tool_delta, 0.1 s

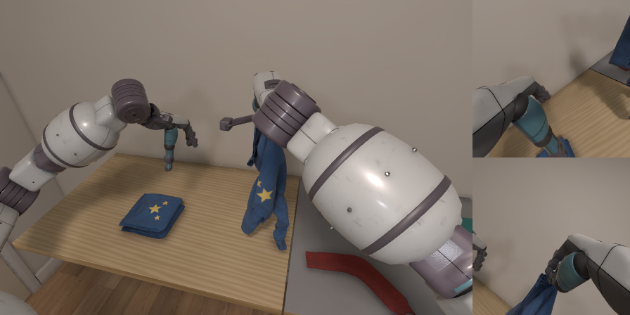R 56 288 627, 1 78 63, 4 -63 78, 0, tips 19 54 151, 30 67 154, 5 68 154. L -195 466 728, 4 100 0, -39 2 -92, 119, tips 22 14 152, 30 -129 154, 6 -130 154. Camera 752, -2 56 83, 100 4 0

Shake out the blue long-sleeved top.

R503504501504495508501t508530485i498477489m502488494 L505501496503508494487t500491502i500506502m500504501
